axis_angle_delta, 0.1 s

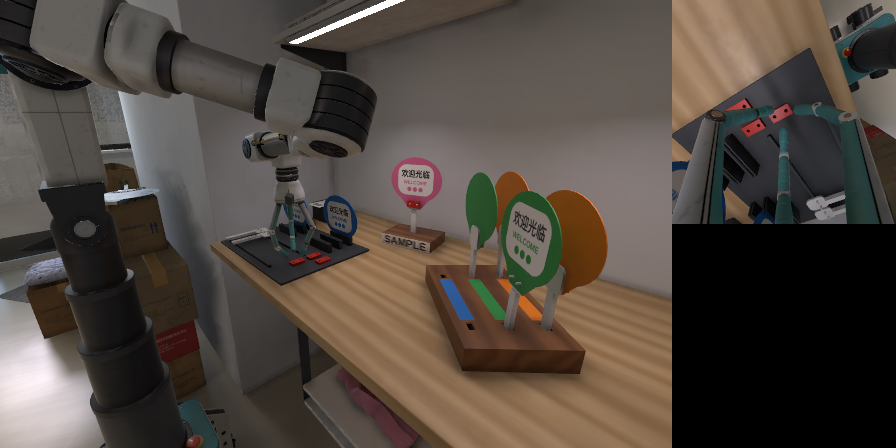R 432 -89 869, 0 0 -100, -48 88 0, 35, tips 0 -24 200, 21 12 199, -21 12 200. Base. Camera 5 -786 1209, 61 73 -31, 76 -65 -4

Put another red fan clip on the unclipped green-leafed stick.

position: 0.1 0.0 -0.7; gripper: 3.5; thumb: 0.0 0.1 0.0; index: 0.0 0.0 0.0; middle: 0.1 0.0 0.0
